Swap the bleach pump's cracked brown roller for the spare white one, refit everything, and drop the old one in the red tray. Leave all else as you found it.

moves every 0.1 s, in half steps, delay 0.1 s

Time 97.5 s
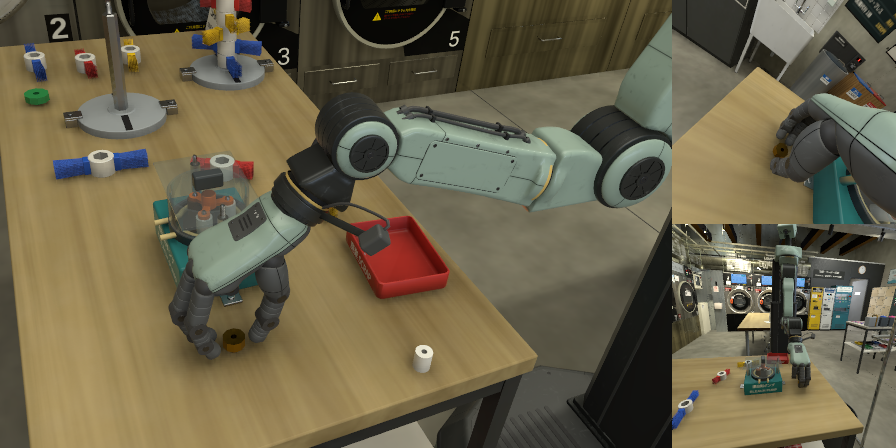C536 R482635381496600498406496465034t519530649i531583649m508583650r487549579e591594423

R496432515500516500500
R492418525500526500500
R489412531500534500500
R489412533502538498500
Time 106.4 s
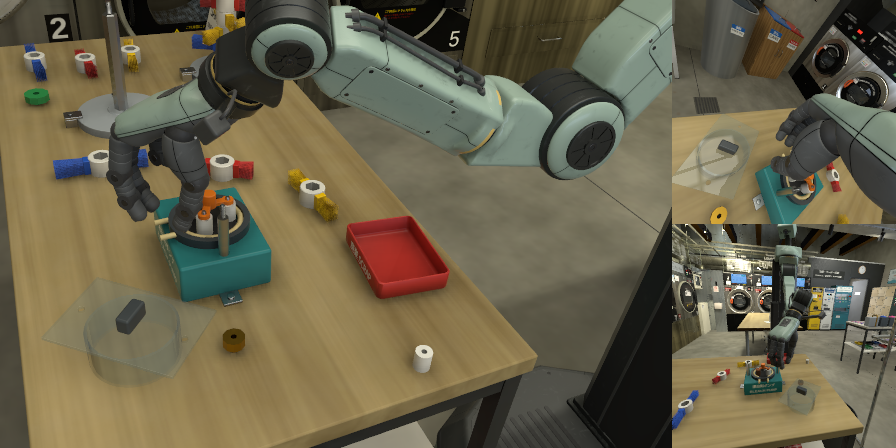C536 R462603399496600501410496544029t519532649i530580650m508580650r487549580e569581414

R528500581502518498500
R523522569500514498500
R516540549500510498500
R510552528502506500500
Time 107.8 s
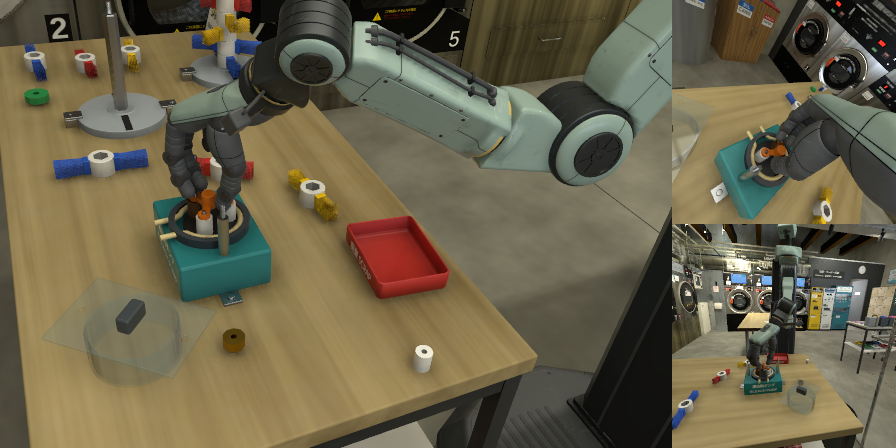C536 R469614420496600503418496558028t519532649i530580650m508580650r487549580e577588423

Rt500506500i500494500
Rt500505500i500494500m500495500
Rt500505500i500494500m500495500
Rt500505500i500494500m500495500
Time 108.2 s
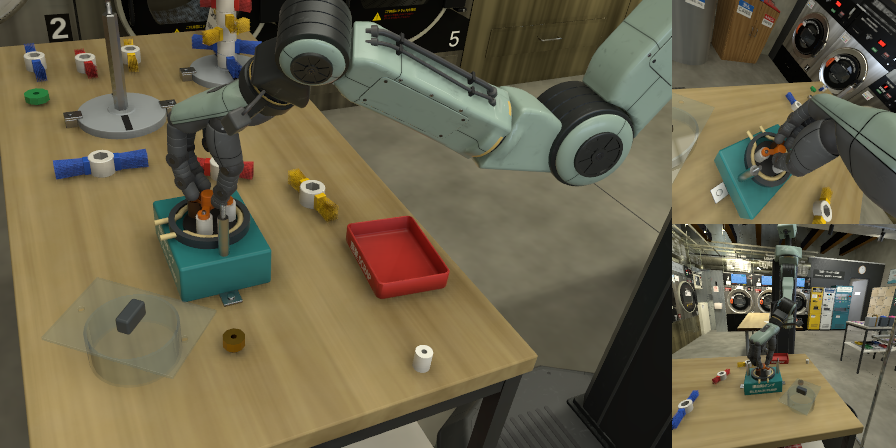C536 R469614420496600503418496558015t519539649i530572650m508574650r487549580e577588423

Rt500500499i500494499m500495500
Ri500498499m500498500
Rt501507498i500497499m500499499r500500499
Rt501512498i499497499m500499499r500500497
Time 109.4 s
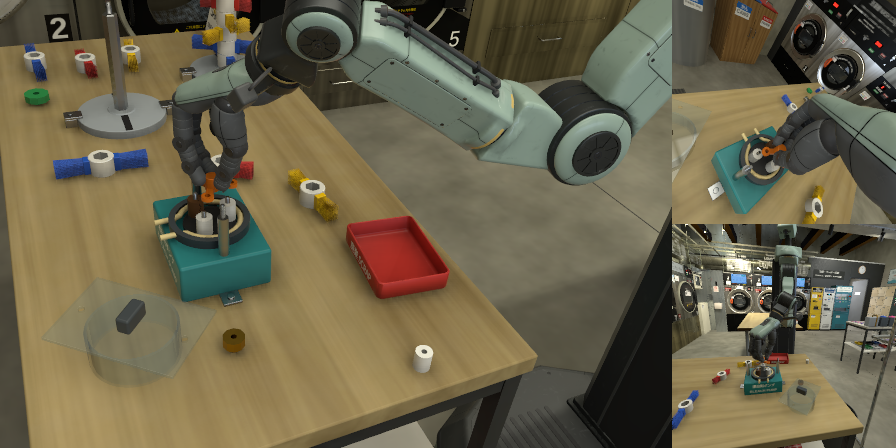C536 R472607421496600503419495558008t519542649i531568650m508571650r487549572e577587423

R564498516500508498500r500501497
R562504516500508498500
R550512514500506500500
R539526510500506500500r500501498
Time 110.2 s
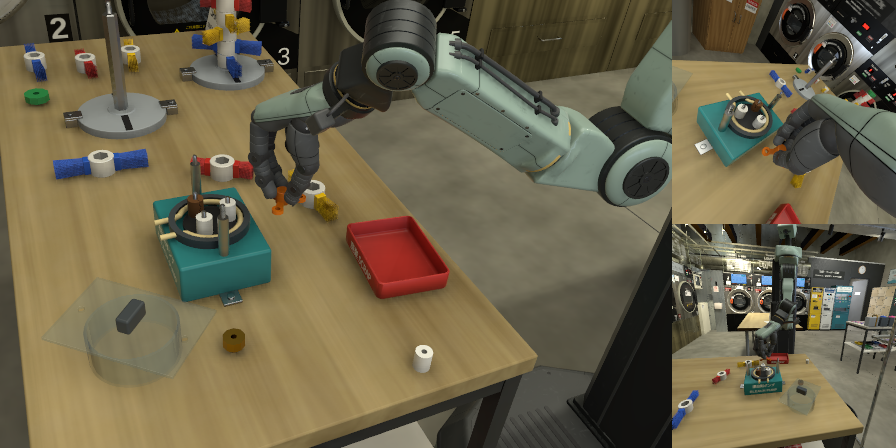C536 R493618427497600503425496566008t519542649i531568650m508571650r487551567e596596427

R525562506
R514556504
R506546501
R502534500
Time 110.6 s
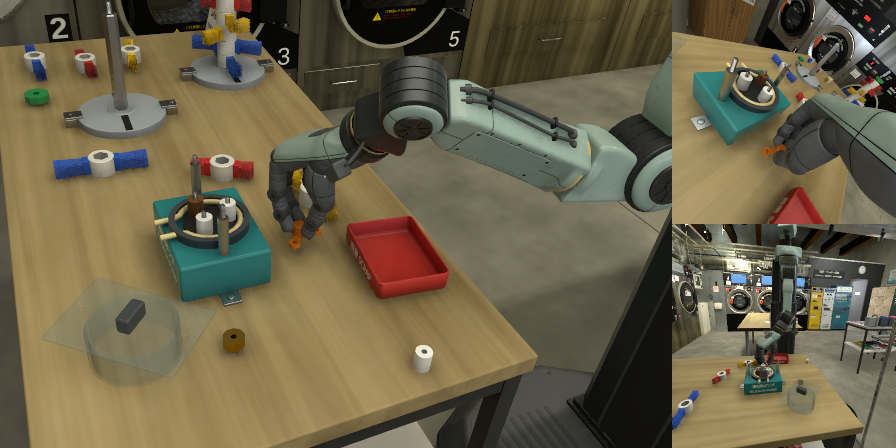C536 R498632429497600503426496567008t519542649i531568650m508571650r487551567e605599429

R502520500500502500500
hold
R500502500
hold
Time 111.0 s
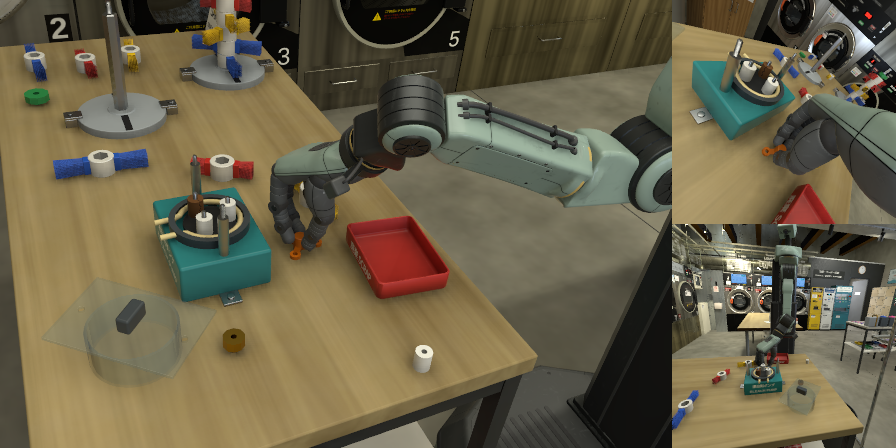C536 R498635429497600503427496568008t519542649i531568650m508571650r487551567e607600429

Rt502511497
Rt501506498i499497499m500497498
Rt500501500i500499500m500499500
Rt500499500i500501500m500501500
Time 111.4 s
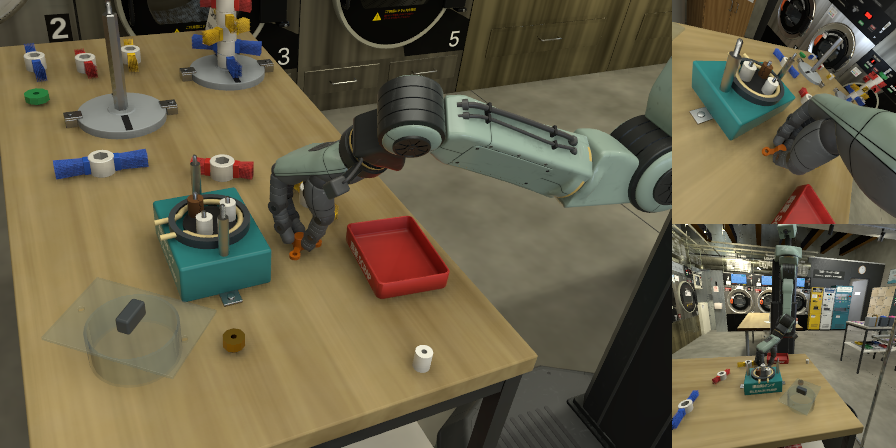C536 R498635429497600503426496568009t519541649i531568650m509571649r487551567e607600429

hold
Rt500499500i500501500m500501500
Ri500501500m500502500
Rt500495500i500505500m500505500
Rt500492500i500511500m500509500r500498505
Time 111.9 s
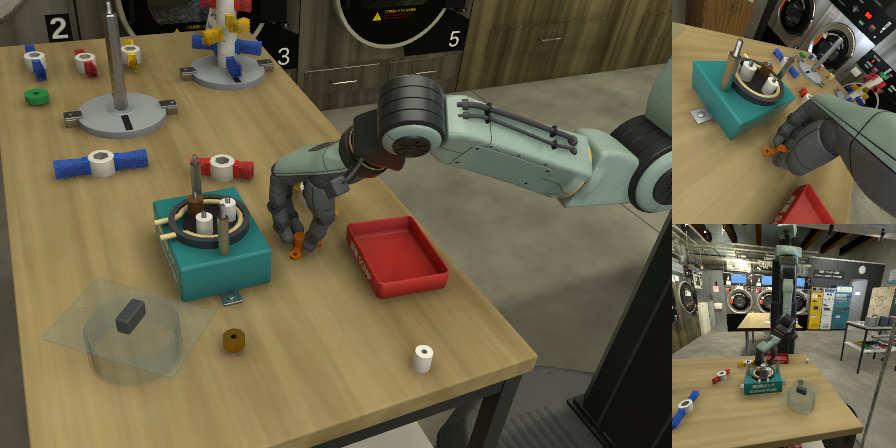C536 R498635429497600503426496568013t519539649i531570650m509573650r487551567e607600429

Rr500498506
Rm500504500r500499506
Rr500499507
Ri499500500m500499500r500499506
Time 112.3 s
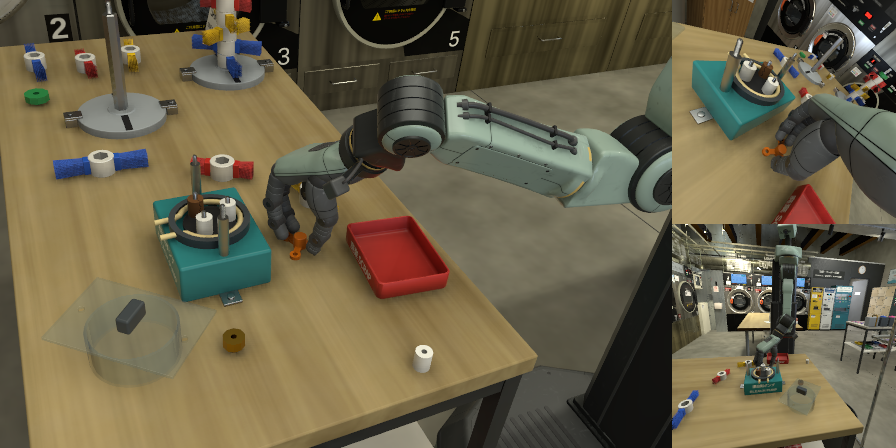C536 R498635429497600503426496568030t519532649i531580650m509581650r487550573e607600429

R500494500r500499505
R500482500500498500500
R496464499500494500500
R488444498500488500500
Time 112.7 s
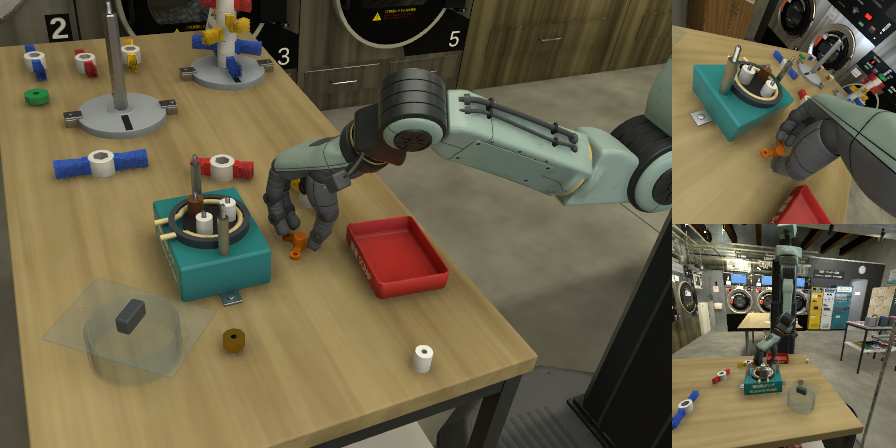C536 R498633429497600503426496567029t519532649i530580650m509580650r487548579e607600429

R480428497500480500500
R468422497500468500500
R460424496500460500500
R452428494500452500500
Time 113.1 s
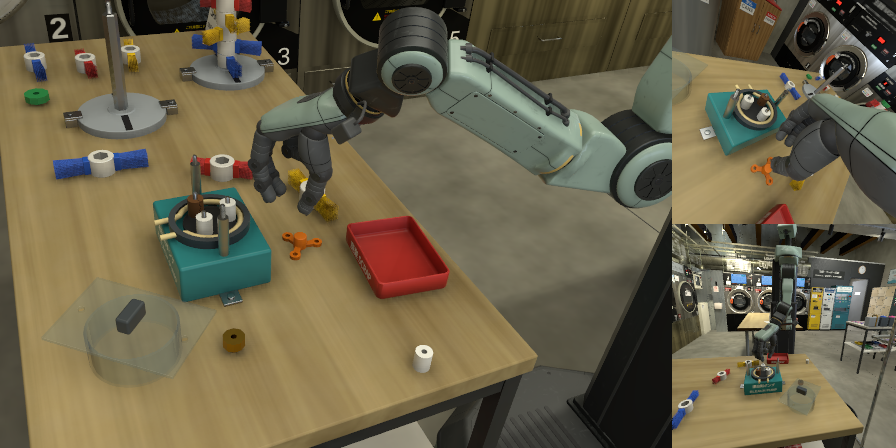C536 R493617428496600502414495551029t519532649i530580650m509580650r487548579e601598429

R448438494500448500500
R446448493500444500500
R446460493500444500500
R450470494498448500500
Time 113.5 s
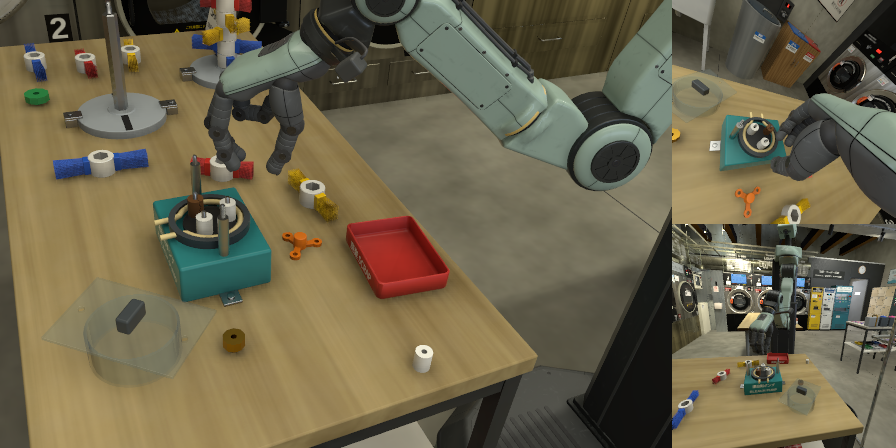C536 R481604426496600501401496513029t519532649i530580650m509580650r487548579e589594431

R456480495498454502500
R462496496498462502500
R466514495500464500500
R464528494500460500500
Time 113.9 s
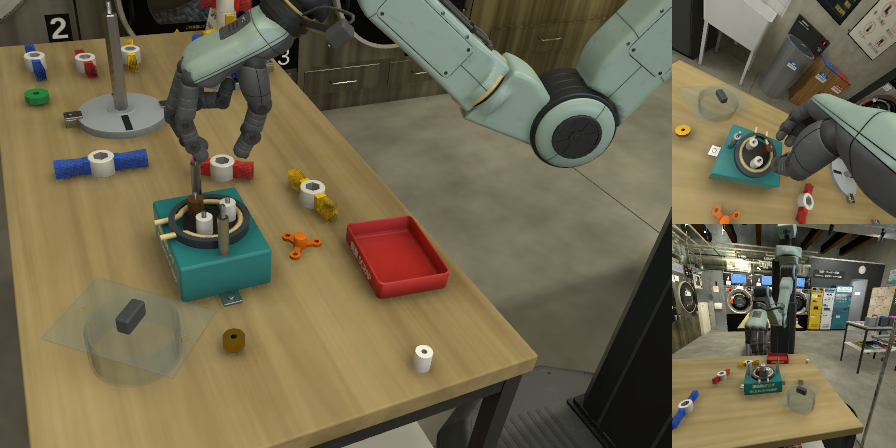C536 R472601425496600499402496479029t519532649i530580650m509580650r487548579e578589435

R464538496498462502500
R470544497498472502500
R482550497500482500500
R492552499500492500500
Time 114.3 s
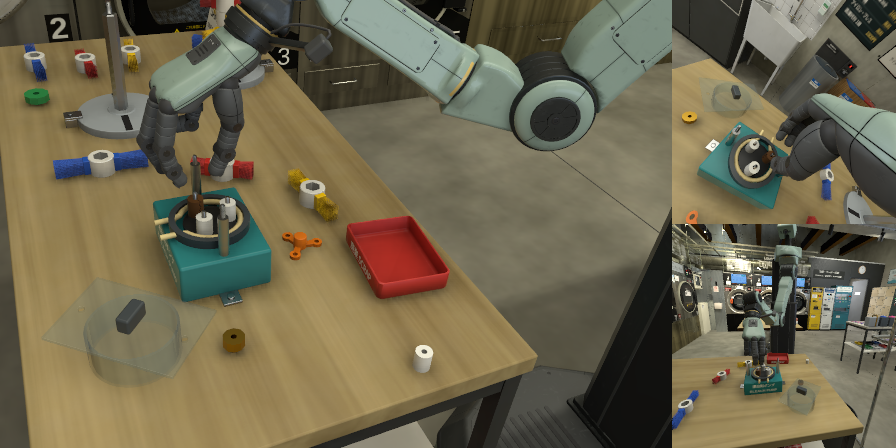C536 R465610424496600498411496455029t519532649i530580650m509580650r487548579e572585438

R498550500
R502538500
R502522500500500502500
hold
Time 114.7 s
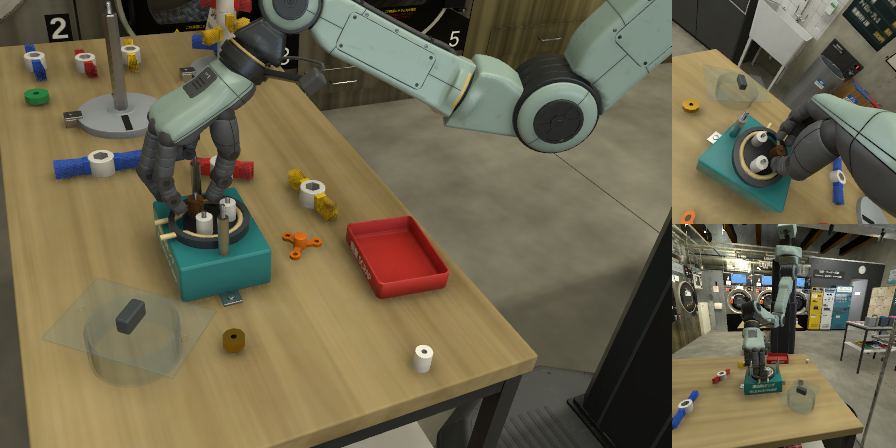C536 R464619424496600498412496453029t519532649i530580650m509580650r487548579e573586438

hold
hold
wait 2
Rt500504500i500496500m500497500
Rt500506500i500494500m500495500
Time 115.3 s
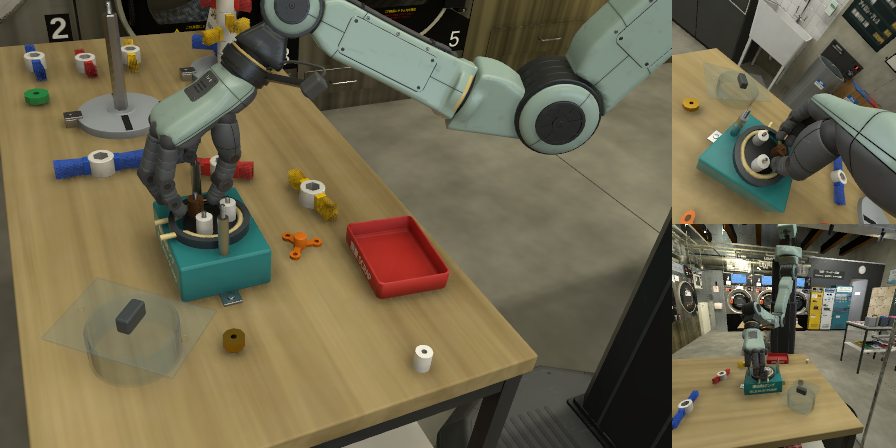C536 R464619424496600498412495453029t519532649i530580650m509580650r487548579e574586438

Rt500506500i500494500m500495500
Rt500506500i500494500m500495500
Rt500505500i500494500m500495500
Rt500500499i500494500m500495500
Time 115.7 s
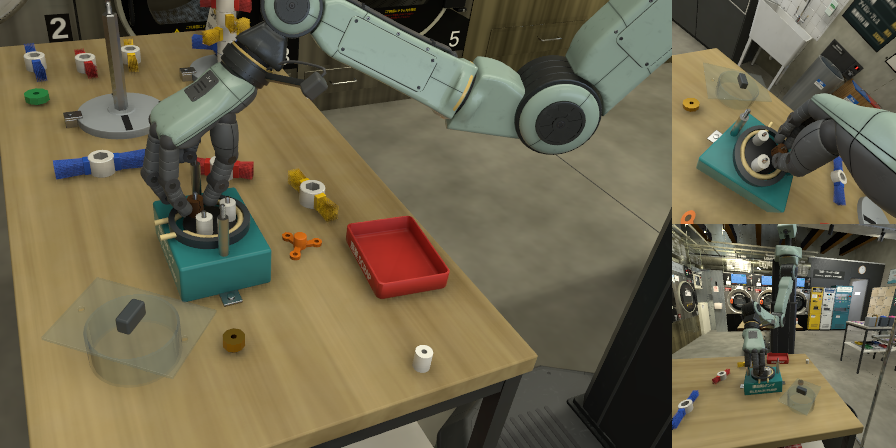C536 R464619424496600498412495453016t519538649i530572650m509574650r487548579e574586438

Ri500493499m500495500
R498502500t501504499i500498499m500499500
Rt501510499i500498499m499499499r500500499
Rt502514497i499497498m499498498r500500497
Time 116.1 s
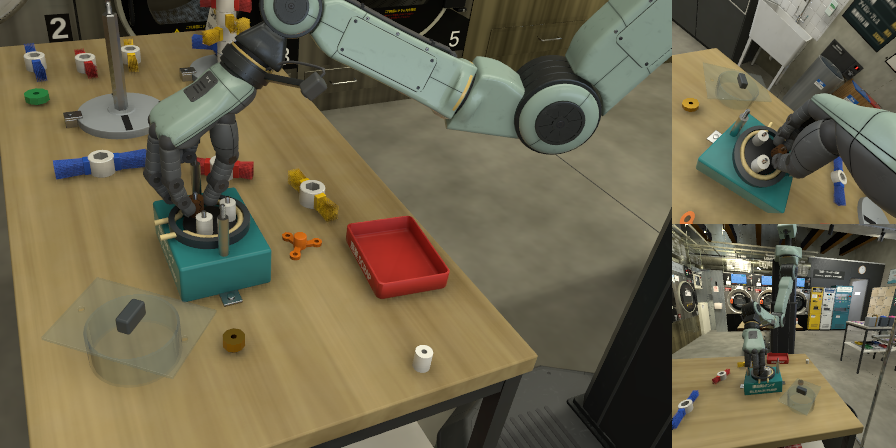C536 R464620424496600498412495453013t519537649i531569650m509570650r487548579e574586438

R500494500t501514496i499495498m500496498r500500496
R498480498m500496498
R498464500t500511497r500500497
R500450500r500500497
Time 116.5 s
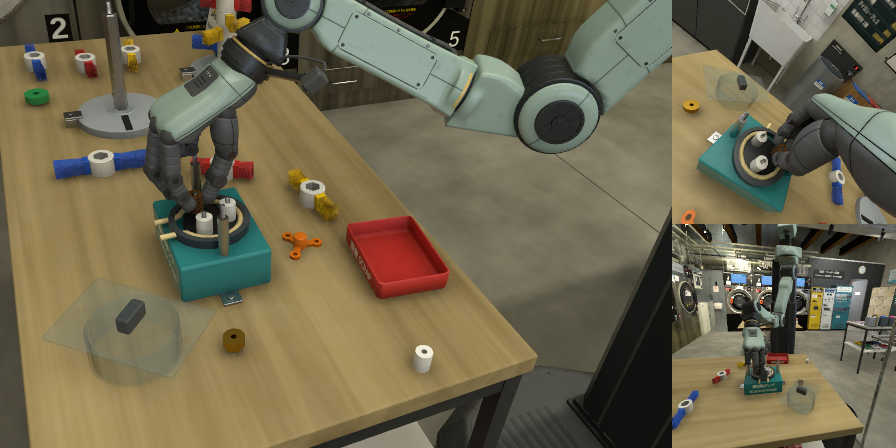C536 R464617424496600498412496453010t520540649i531569650m508570649r487548575e573586438

R506446499500498500500r500500497
R523452498500492500500r500501497
R545468499500488498500t500510498r500501497
R567486501500482498500t500511497r500501497
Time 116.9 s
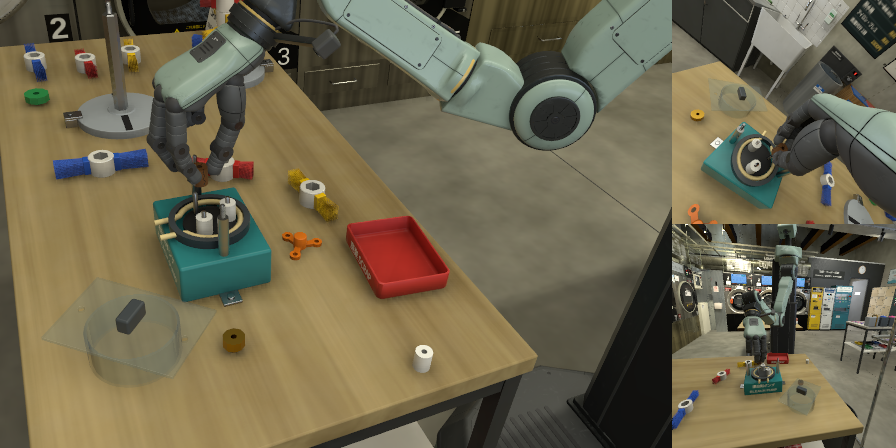C536 R468606424495600498414495450010t520541649i531569650m508570649r487549571e572585438

R579500498498478500500r500501497
R581508499498478500500
R583514499500478498500i499494498r500502498
R587524500500478498500
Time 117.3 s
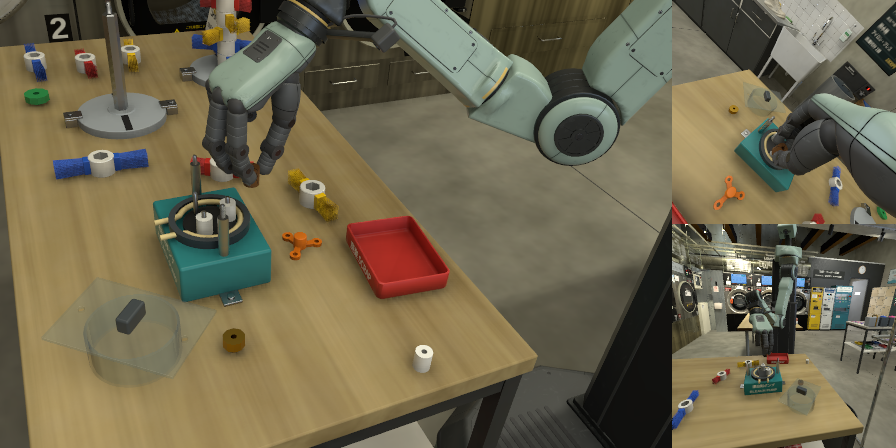C536 R485606424495600497422495437010t520541649i531569650m508571650r487550568e582591440

R593534499500476498500
R602538498500472498500
R606538499501470496500
R606540499499472496500
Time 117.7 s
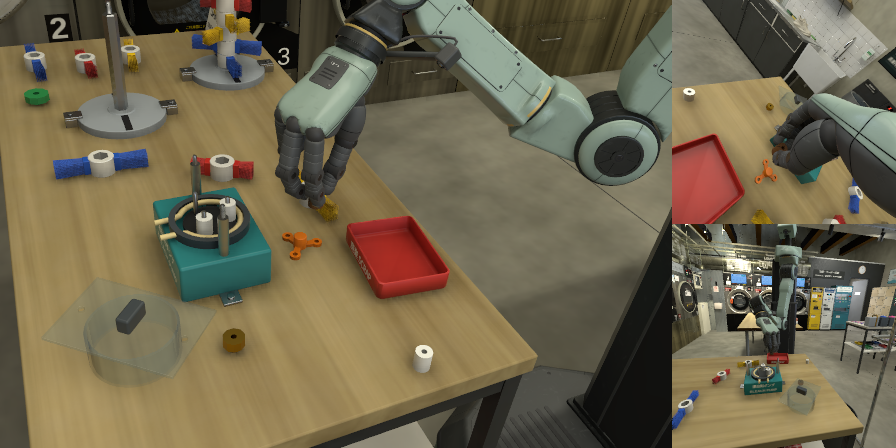C536 R506613423496600497436495423010t520541649i532569650m508571650r487552567e597597439

R598536497498474498500
R585532499500478498500
R565524500500482498500
R540516500500488498500
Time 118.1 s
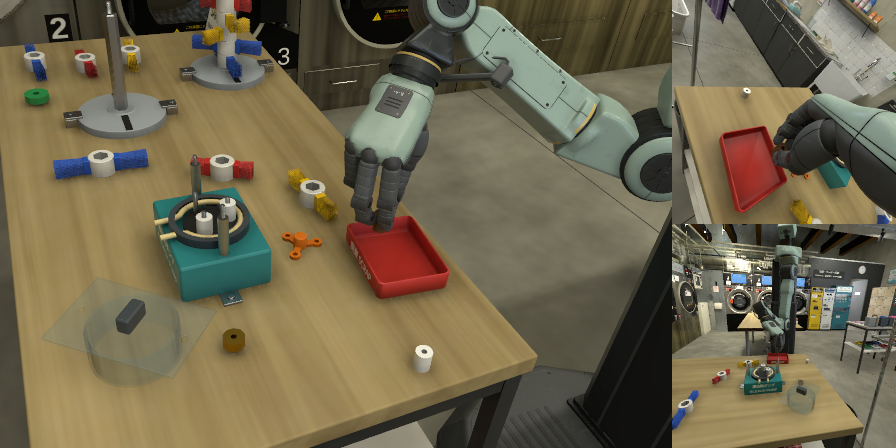C536 R526621423497600496451495413010t520541649i532569650m508571650r487552567e613601438

R522510500500494498500
Rt499508497i498495498
Rt499507498i498496499m500497499
R502500500
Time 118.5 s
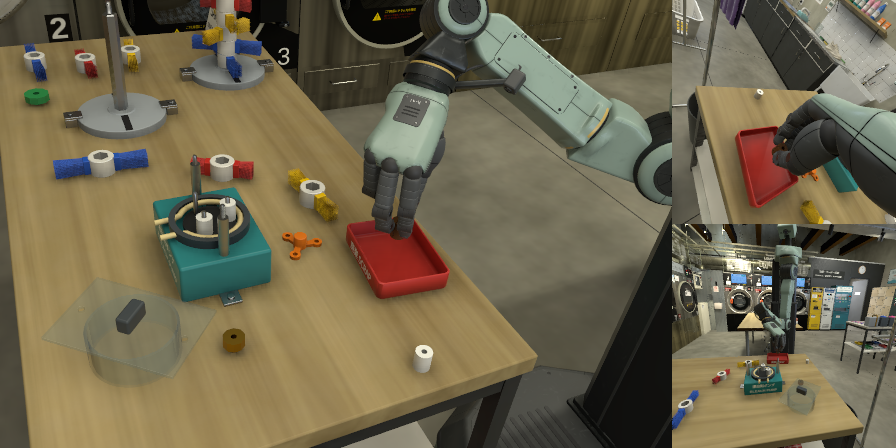C536 R530622423497600496454496411010t519541649i531569650m508571650r487552567e617601437

Ri499496499r500500501
R500500500
hold
hold
R498512498
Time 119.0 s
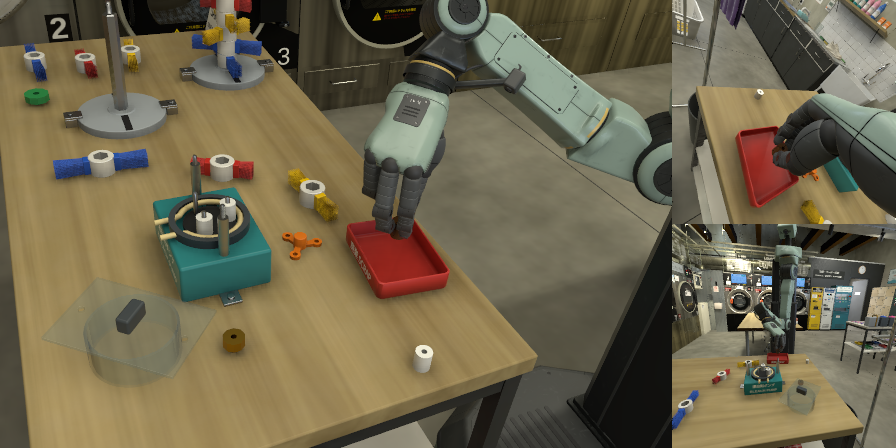C536 R530622423498600496454496411010t519541649i531569650m508571650r487552568e617601437

R496524497
R498538500
R500546500
R500538500
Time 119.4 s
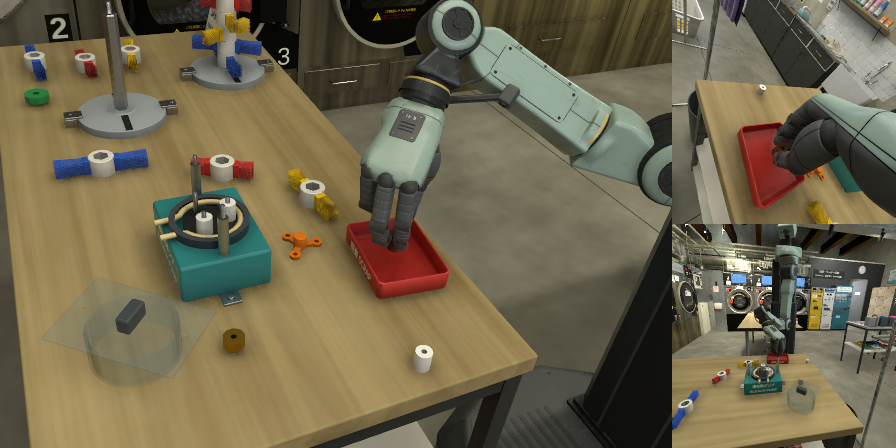C536 R530629423498600496454496411010t519541649i531569650m508571650r487552568e619602437

R500526500
R500512500m500496498
Rr500500499
R500500500
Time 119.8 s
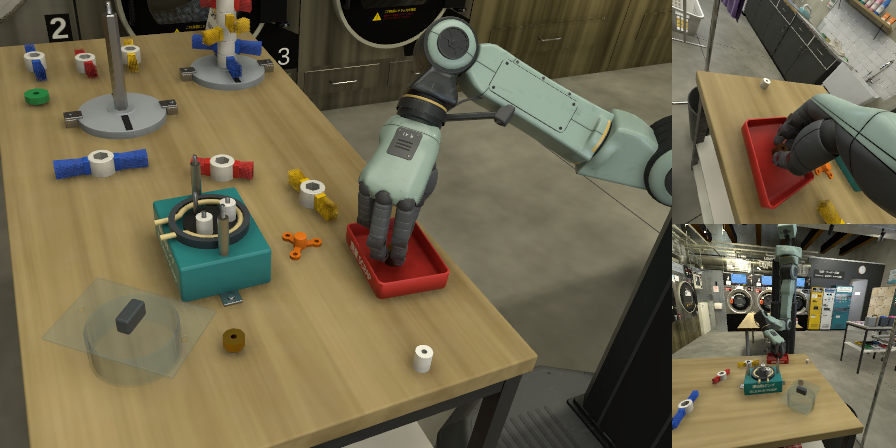C536 R530634423498600496454496411010t519540649i531569650m508571649r487552568e621602436

Rm500497499
Rt500506498i499497499m500498499
Rt500502500i500499500m500499500
Rt500499500i500501500m500500499
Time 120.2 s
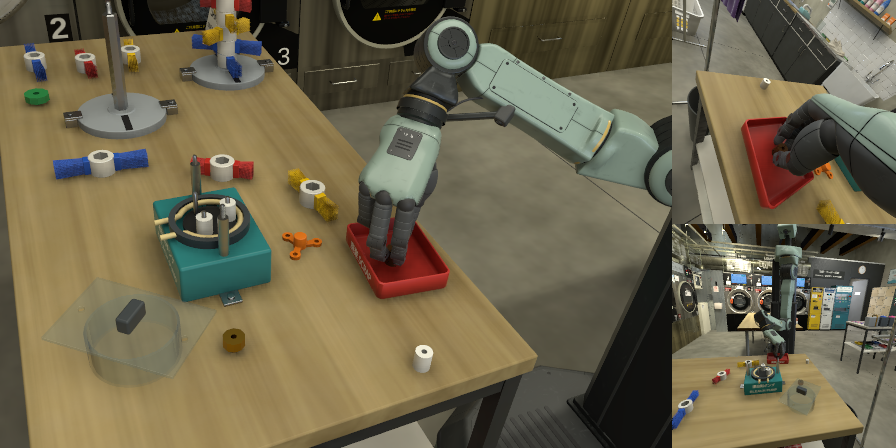C536 R530634423498600496454496411011t519540649i531569650m508571650r487552567e621602436

Rm500501500
Rt500499500i500501500
Rt500499500i500501500m500501500
Rt500497500i500504500m500503500
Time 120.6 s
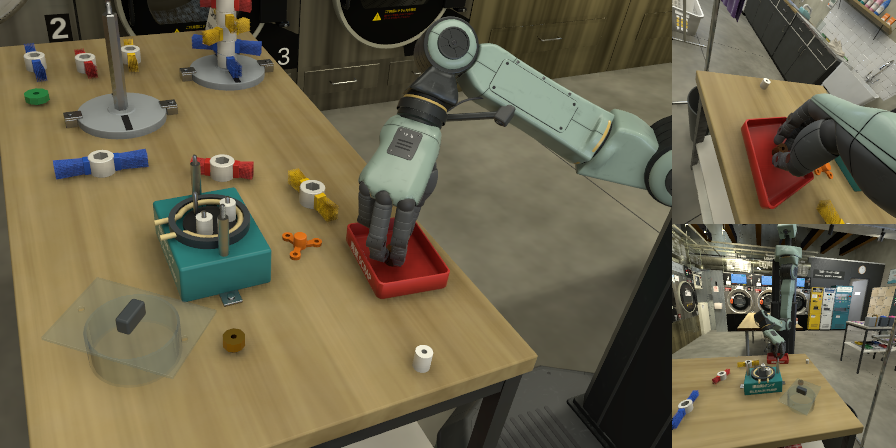C536 R530634423498600496454496411014t519539649i531570650m508572650r487552567e621602436

Rt500494500i500509500m500508500r500499504
Rt500492500i500511500m500510500r500497507
Rr500497508
Rm500503501r500498507
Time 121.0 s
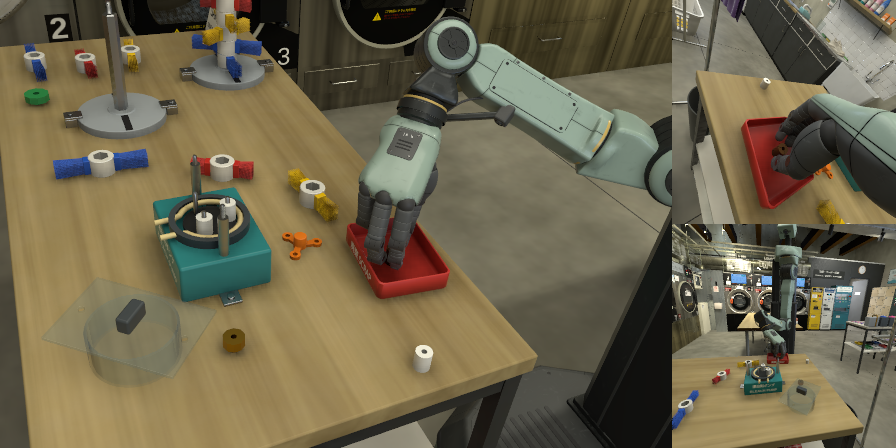C536 R530634423498600496454496411030t519532649i531580650m508581649r487549572e621602436

Rr500500505
R500498500t501500500r500500504
R500486500
R500474498
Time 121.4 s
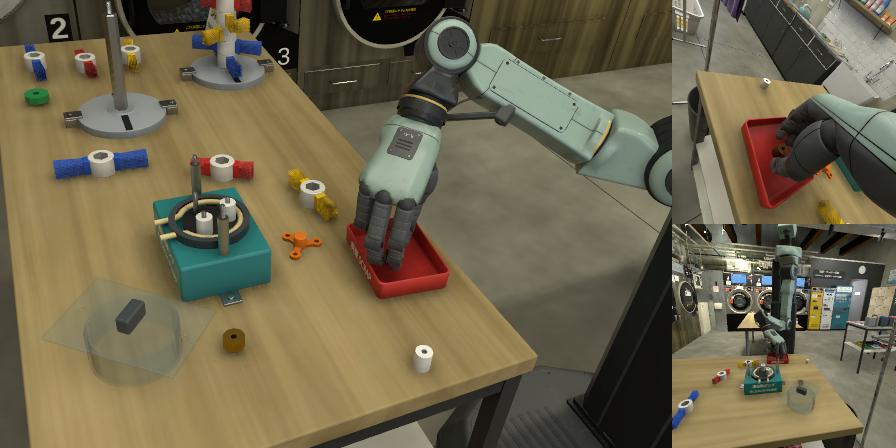C536 R530633423498600496454496411033t519530649i531582650m508582650r487548579e621602436

R500460488500502500500
R502454474500506500500
R506468452500510500500
R509486433498514500500
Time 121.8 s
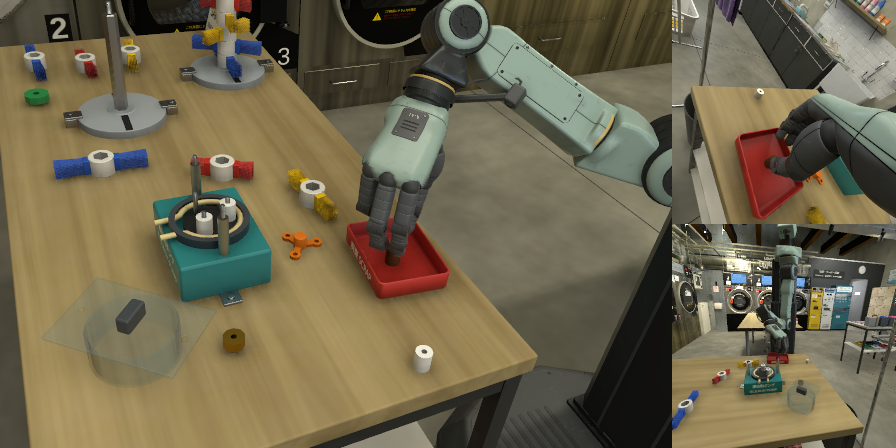C536 R530625419497600497451496413033t520530649i531582650m508582650r487548580e620602436

R510496414498518500500
R512498403500522500500
R512498401500522500500
R511500405498522500500
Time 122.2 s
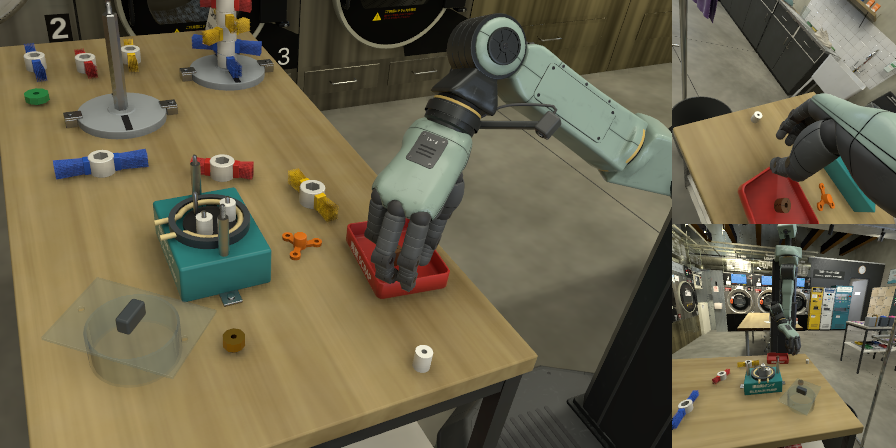C536 R533623399498600498439497421033t520530649i531582650m508582650r487548580e626602434

R508500412498520502500
R508500424498516502500
R507500444498512502500
R503500466498508502500
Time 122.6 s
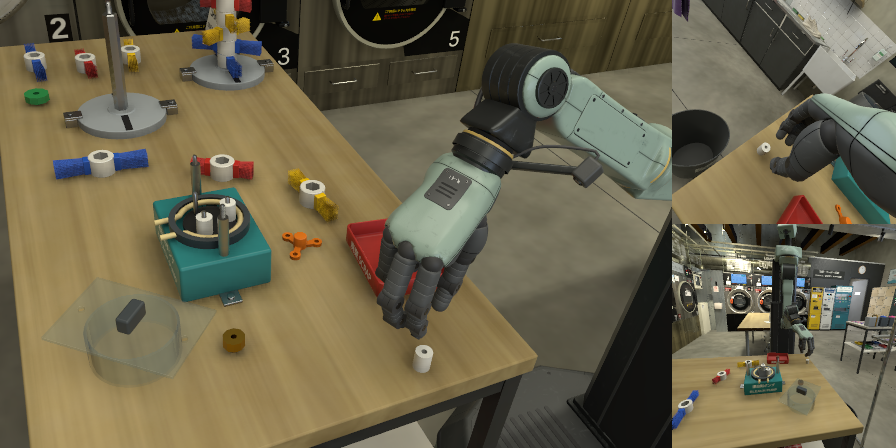C536 R535623381497600498429496430033t520530649i531582650m508582650r487548580e628602434

R503500484
hold
R500500500500500500500
hold
hold
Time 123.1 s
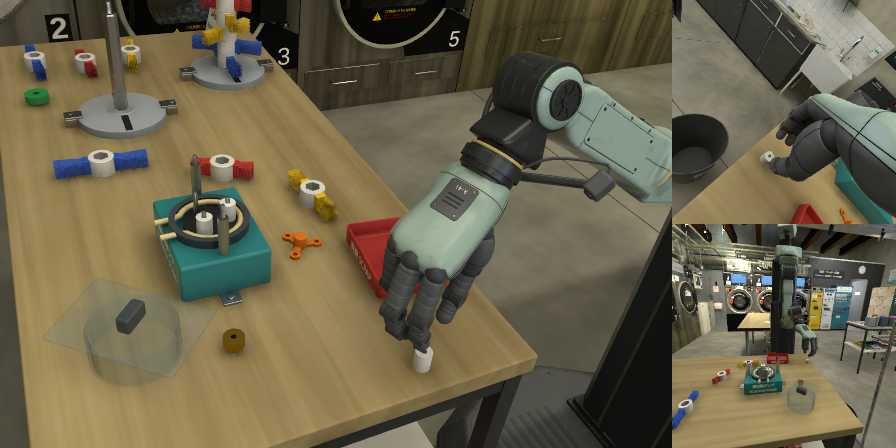C536 R535623378497600497427496432033t520530649i531582650m508582650r487548580e628602434

R500512498
R500524498
R502538500
R502546500
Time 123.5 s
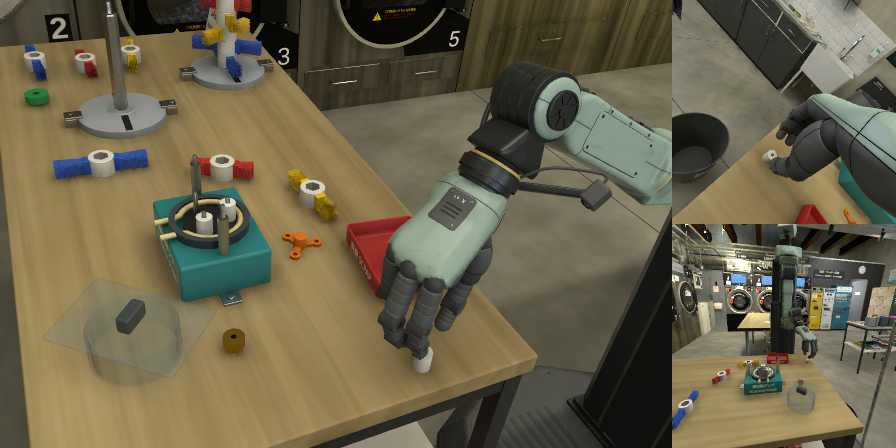C536 R535627378497600497427496432033t520530649i531582650m508582650r487548580e629602435

R500540500
R500526500
R500512500
hold
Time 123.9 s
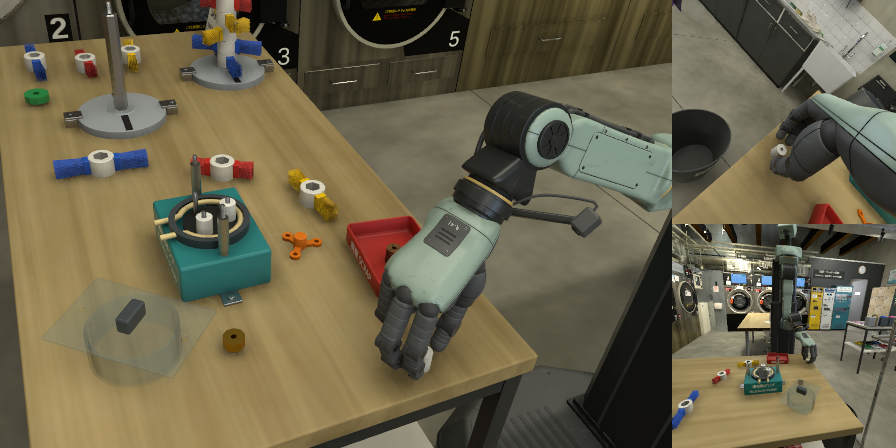C536 R535635378497600497427496432033t520530649i531582650m508582650r487548580e632602436

hold
Rt500503500i500497500m500497500
Rt500506500i500494500m500494500
Rt500506500i500494500m500494500
Rt500505500i500494500m500494500
Rt500505500i500494500m500494500
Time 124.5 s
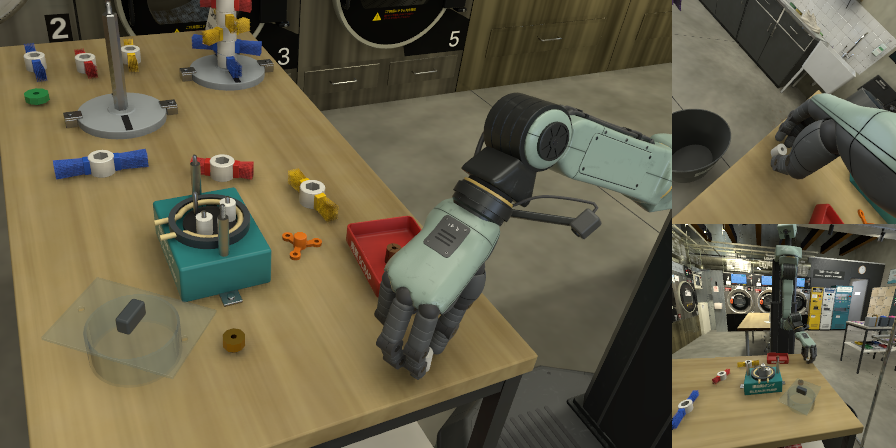C536 R535635378497600497427496432023t520535649i531577650m508577650r487548580e632602436

Rt500505500i500494500m500494500
Rt500505499i500494499m500494499
Ri500494499m500493499
Ri500498499m500498499
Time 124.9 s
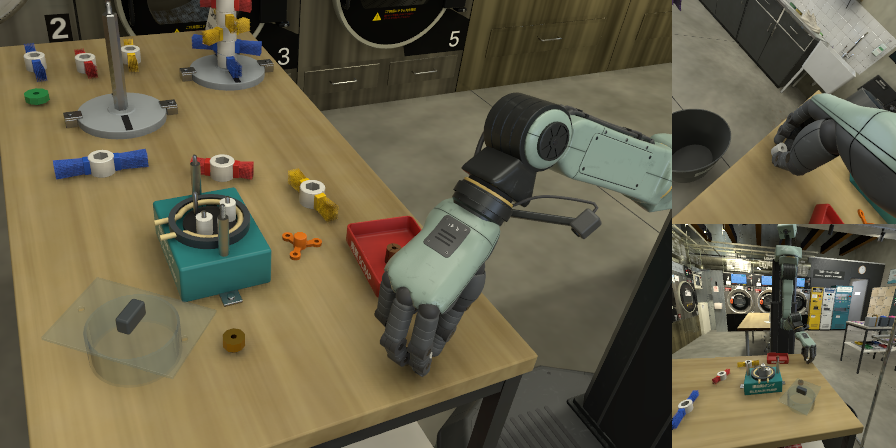C536 R535635378497600497427496432012t520540649i531571650m508571651r487548580e632602436

Rt500508498i499498499m500498498r500500498
Rt501512497i499497499m500497498r500500496
Rt501512497i499496499m500496498
R500498500i499495498m500495498r500500496
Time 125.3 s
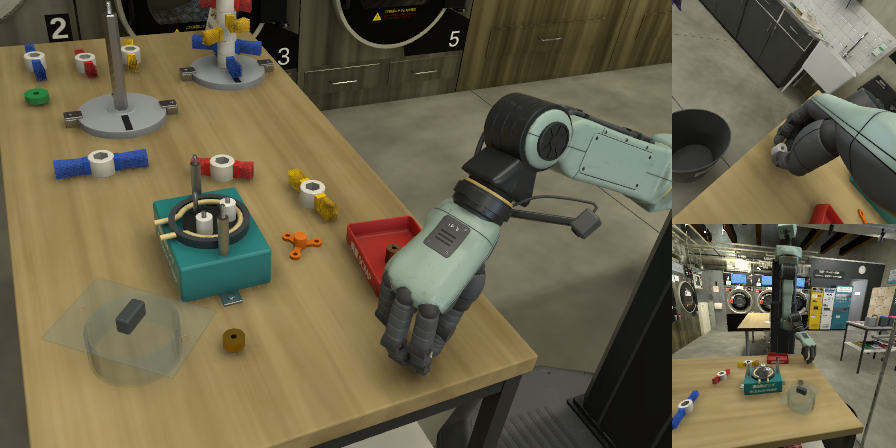C536 R535635378497600497427496432010t520541649i531570650m508570650r487548578e632602436

R500488500i499494498r500500497
R498474502r500500497
R484458510500502500500r500501497
R469446519500504500500
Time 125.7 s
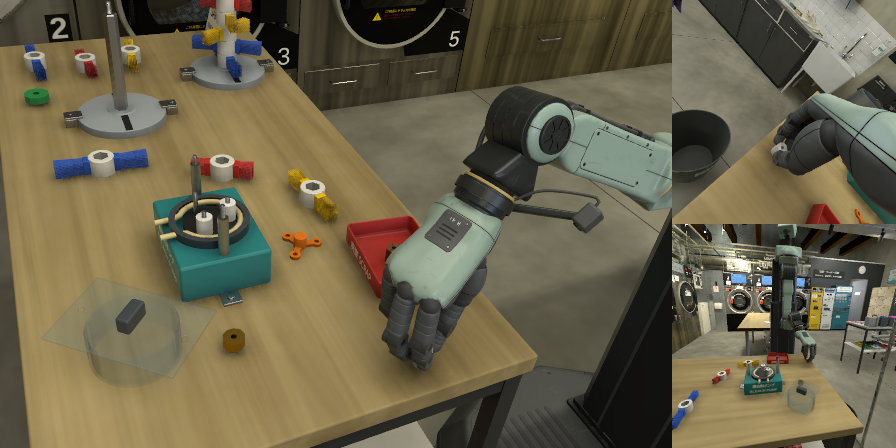C536 R535632378496600497427495432010t520541649i531570650m509570650r487548573e631602436

R448448532500506500500r500501497
R432454544500506498500
R423454551500508498500r500501497
R416450555500510500500
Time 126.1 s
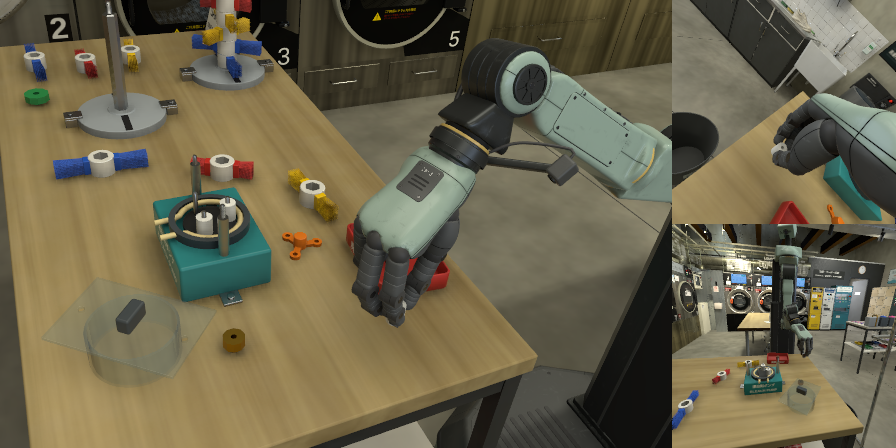C536 R524621385497600497425496434010t520541649i531570650m509570650r487550570e620602432

R414448555500510500500
R416448555502510500500r499501499
R416448555502508500500
R415450553500508500500
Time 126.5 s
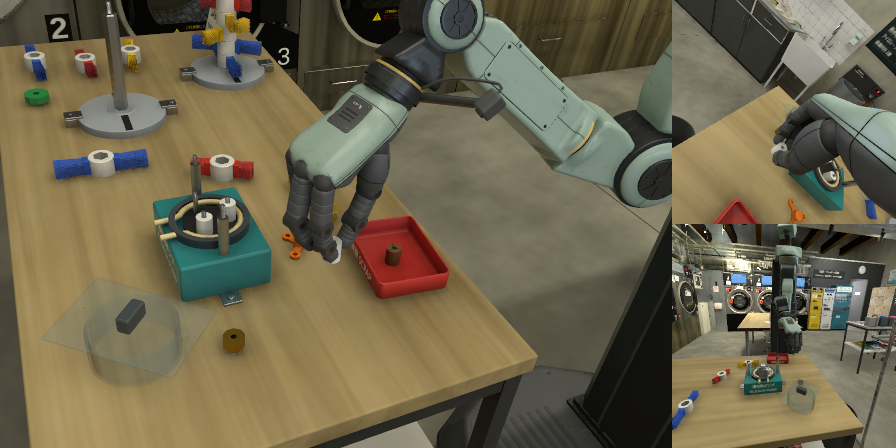C536 R506610397497600497420496440009t520541649i531570650m509570650r487551568e601598431

R417452554500510502500
R418458554502510502500
R421474552502508502500
R423492551502508500500
